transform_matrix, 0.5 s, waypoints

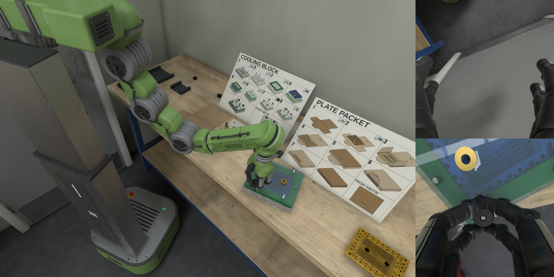R 101 -655 71, 0 0 -100, -59 -81 0, 0, tips 20 -5 146, 18 2 143, -18 3 144, -18 -4 146. L 132 489 -9, 0 0 -100, -70 71 0, 126, tips 18 74 147, 18 -74 147, -18 -74 147, -18 74 147. Base. Camera -447 -696 832, 64 28 -71, 41 -91 0
right matrix: 0.810 -0.586 -0.002 0.101 -0.586 -0.810 0.002 -0.655 -0.003 -0.001 -1.000 0.071; gripper: 0.000; thumb: 0.020 -0.005 0.146; index: 0.018 0.002 0.143; middle: -0.018 0.003 0.144; ring: -0.018 -0.004 0.146
left matrix: -0.710 -0.704 -0.001 0.132 -0.704 0.710 -0.003 0.489 0.003 -0.002 -1.000 -0.009; gripper: 0.126; thumb: 0.018 0.074 0.147; index: 0.018 -0.074 0.147; middle: -0.018 -0.074 0.147; ring: -0.018 0.074 0.147
base: 0.000 0.000 0.000

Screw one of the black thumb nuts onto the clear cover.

right matrix: 0.982 0.190 0.002 0.102 0.190 -0.982 0.002 -0.655 0.002 -0.001 -1.000 0.071; gripper: 0.028; thumb: 0.018 -0.020 0.147; index: 0.018 0.023 0.147; middle: -0.018 0.020 0.147; ring: -0.018 -0.022 0.147
left matrix: -0.710 -0.704 -0.002 0.133 -0.704 0.710 -0.001 0.488 0.002 0.000 -1.000 -0.008
